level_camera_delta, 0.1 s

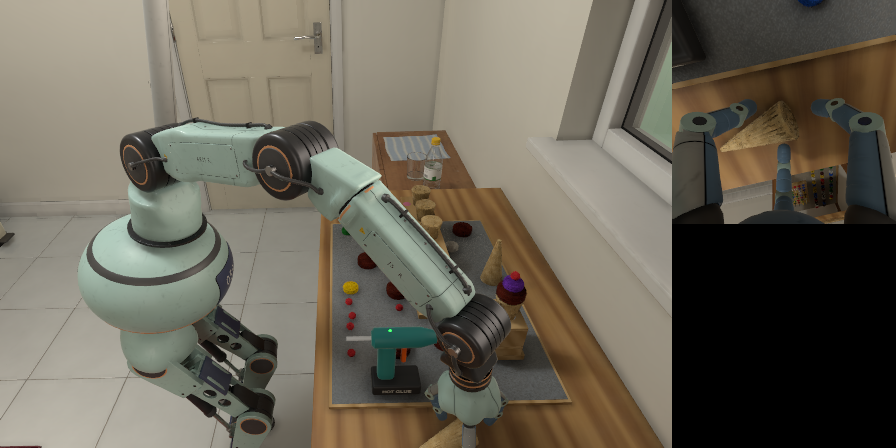R 196 702 431, 11 99 6, 76 -4 -65, 70, tips 0 -43 147, 37 22 146, -37 21 147. Base. Camera 1487, -2 56 83, 100 3 0

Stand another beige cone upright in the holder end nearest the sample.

R502503500493500518501t500500500i500500500m500500500 B500500500
